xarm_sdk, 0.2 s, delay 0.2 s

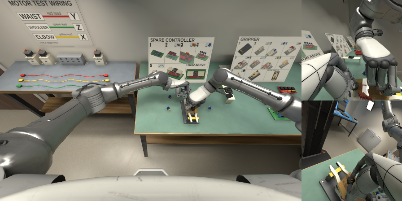R 497 -240 914, -2 3 -100, -36 93 3, 10, tips 17 31 122, 18 67 123, 7 48 71, -11 45 64. L 569 -225 931, -39 -52 -77, -48 82 -31, 0, tips 22 -48 87, 19 -52 134, 7 -47 80, -11 -43 71. Base. Head 0 55. Camera 126 -2 1530, 57 0 -82, 0 -100 0
right.set_servo_cartesian([496.6, -240.1, 914.0, 178.2, -0.5, -158.9])
right.set_gripper_position(82)
right.move_thumb(16.6, 31.3, 121.7)
right.move_index(18.4, 67.4, 123.5)
right.move_middle(6.9, 47.7, 71.1)
right.move_ring(-11.3, 45.5, 63.9)
left.set_servo_cartesian([568.9, -225.3, 930.7, -157.9, -34.4, -162.5])
left.set_gripper_position(0)
left.move_thumb(22.5, -47.7, 86.9)
left.move_index(18.6, -51.6, 134.5)
left.move_middle(6.6, -47.2, 80.2)
left.move_ring(-11.1, -43.3, 71.4)
base.move(0.0, 0.0, 0.0)
head.move(0.0, 55.0)

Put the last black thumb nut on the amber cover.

right.set_servo_cartesian([497.5, -242.4, 914.0, 177.7, 0.2, -203.0])
right.set_gripper_position(0)
right.move_thumb(15.5, 39.3, 119.7)
right.move_index(19.4, 60.4, 120.5)
right.move_middle(6.9, 48.7, 68.1)
right.move_ring(-11.3, 46.2, 61.6)
left.set_servo_cartesian([569.3, -224.0, 923.4, -158.6, -34.2, -162.1])
left.move_thumb(22.5, -47.3, 87.3)
left.move_index(17.7, -53.7, 135.1)
left.move_middle(6.6, -47.2, 80.1)
left.move_ring(-11.1, -43.3, 71.3)
base.move(0.1, 0.0, 0.0)
head.move(0.2, 55.0)
